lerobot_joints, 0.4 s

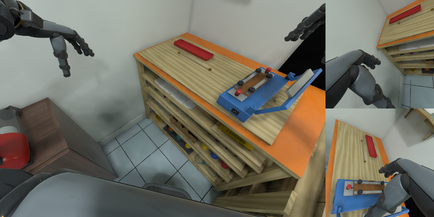R joints 47 92 -10 118 95 -84 28, 517 -304 323, 0 -1 -100, 97 26 0, 96, tips 17 -13 122, 29 106 123, 6 107 125, -18 107 121. L joints -36 89 63 136 90 -79 38, 424 358 254, 1 0 -100, -100 0 -1, 96, tips 17 13 122, 29 -106 123, 6 -107 125, -18 -107 121. Torso joints 595. Base. Camera 117 14 482, 60 12 -79, 19 -98 0
{"right_j1.pos": 46.5, "right_j2.pos": 92.1, "right_j3.pos": -9.5, "right_j4.pos": 117.6, "right_j5.pos": 95.4, "right_j6.pos": -84.4, "right_j7.pos": 27.8, "right_grip.pos": 100, "right_thumb_x.pos": 16.9, "right_thumb_y.pos": -12.8, "right_thumb_z.pos": 121.9, "right_index_x.pos": 29.1, "right_index_y.pos": 106.0, "right_index_z.pos": 123.5, "right_middle_x.pos": 5.6, "right_middle_y.pos": 107.0, "right_middle_z.pos": 124.6, "right_ring_x.pos": -18.0, "right_ring_y.pos": 106.9, "right_ring_z.pos": 121.1, "left_j1.pos": -35.5, "left_j2.pos": 88.5, "left_j3.pos": 62.8, "left_j4.pos": 136.2, "left_j5.pos": 90.0, "left_j6.pos": -79.0, "left_j7.pos": 38.2, "left_grip.pos": 100, "left_thumb_x.pos": 16.9, "left_thumb_y.pos": 12.7, "left_thumb_z.pos": 121.9, "left_index_x.pos": 29.1, "left_index_y.pos": -106.0, "left_index_z.pos": 123.5, "left_middle_x.pos": 5.6, "left_middle_y.pos": -106.9, "left_middle_z.pos": 124.6, "left_ring_x.pos": -18.0, "left_ring_y.pos": -107.0, "left_ring_z.pos": 121.0, "t1.pos": 594.9, "forward.pos": 0.0, "left.pos": 0.0, "turn_left.pos": 0.0}

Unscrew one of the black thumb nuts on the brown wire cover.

{"right_j1.pos": 46.4, "right_j2.pos": 92.2, "right_j3.pos": -9.4, "right_j4.pos": 117.7, "right_j5.pos": 95.5, "right_j6.pos": -84.3, "right_j7.pos": 27.7, "right_grip.pos": 100, "right_thumb_x.pos": 16.8, "right_thumb_y.pos": -12.7, "right_thumb_z.pos": 121.9, "right_index_x.pos": 29.1, "right_index_y.pos": 105.9, "right_index_z.pos": 123.5, "right_middle_x.pos": 5.6, "right_middle_y.pos": 107.0, "right_middle_z.pos": 124.6, "right_ring_x.pos": -18.0, "right_ring_y.pos": 106.8, "right_ring_z.pos": 121.1, "left_j1.pos": -35.5, "left_j2.pos": 88.5, "left_j3.pos": 62.8, "left_j4.pos": 136.3, "left_j5.pos": 90.0, "left_j6.pos": -79.1, "left_j7.pos": 38.2, "left_grip.pos": 100, "left_thumb_x.pos": 16.9, "left_thumb_y.pos": 12.7, "left_thumb_z.pos": 121.9, "left_index_x.pos": 29.1, "left_index_y.pos": -106.0, "left_index_z.pos": 123.5, "left_middle_x.pos": 5.6, "left_middle_y.pos": -106.9, "left_middle_z.pos": 124.6, "left_ring_x.pos": -18.0, "left_ring_y.pos": -107.0, "left_ring_z.pos": 121.0, "t1.pos": 594.9, "forward.pos": 84.3, "left.pos": 0.0, "turn_left.pos": 0.0}
